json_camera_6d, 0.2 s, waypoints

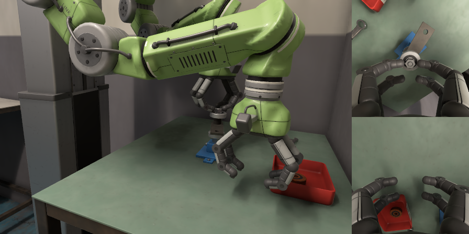R 138 112 434, -3 97 25, -83 -16 54, 46, tips 18 -31 130, 18 31 131, -18 31 131, -18 -31 130. L 106 -16 658, -4 97 25, -94 5 -32, 23, tips 19 19 131, 18 -19 131, -18 -18 130, -18 19 130. Base. Camera 260, 3 -97 -25
{"right": {"position": [0.138, 0.112, 0.434], "rotation": [-0.559, 0.190, -0.807, -0.828, -0.165, 0.535], "gripper": 0.046, "thumb": [0.018, -0.031, 0.130], "index": [0.018, 0.031, 0.131], "middle": [-0.018, 0.031, 0.131], "ring": [-0.018, -0.031, 0.130]}, "left": {"position": [0.106, -0.016, 0.658], "rotation": [0.326, 0.244, -0.913, -0.945, 0.048, -0.325], "gripper": 0.023, "thumb": [0.019, 0.019, 0.131], "index": [0.018, -0.019, 0.131], "middle": [-0.018, -0.018, 0.130], "ring": [-0.018, 0.019, 0.130]}, "base": [0.000, 0.000, 0.000]}

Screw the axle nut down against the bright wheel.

{"right": {"position": [0.138, 0.113, 0.434], "rotation": [-0.554, 0.194, -0.809, -0.832, -0.159, 0.532], "gripper": 0.046, "thumb": [0.018, -0.031, 0.131], "index": [0.018, 0.031, 0.131], "middle": [-0.018, 0.031, 0.131], "ring": [-0.018, -0.030, 0.130]}, "left": {"position": [0.100, -0.015, 0.655], "rotation": [0.695, 0.203, -0.690, -0.718, 0.146, -0.681], "gripper": 0.022, "thumb": [0.019, 0.020, 0.131], "index": [0.018, -0.020, 0.130], "middle": [-0.018, -0.018, 0.130], "ring": [-0.018, 0.018, 0.130]}, "base": [0.001, 0.000, 0.000]}
